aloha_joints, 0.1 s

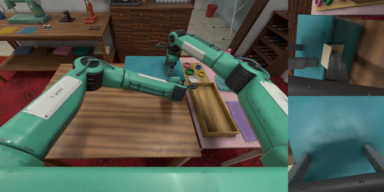R joints 77 19 -77 53 80 -86 -58, 765 -152 113, 0 11 -99, 100 2 0, 110. L joints 81 -5 -110 81 24 -70 17, 653 -178 90, 81 -14 -57, -58 -1 -82, 0. Torso joints 631. Base. Head 0 52. Camera 124 2 636, 62 0 -78, 0 -100 0
[1.406, -0.087, -1.921, 1.418, 0.423, -1.223, 0.303, 0.00, 1.342, 0.331, -1.344, 0.932, 1.402, -1.503, -1.020, 1.00, 0.631, 0.000, 0.000, 0.000, 0.001, 0.901]

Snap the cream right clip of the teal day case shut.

[1.405, -0.091, -1.920, 1.390, 0.424, -1.201, 0.291, 0.00, 1.318, 0.328, -1.353, 0.913, 1.391, -1.477, -1.031, 1.00, 0.630, 0.000, 0.000, 0.001, 0.001, 0.901]
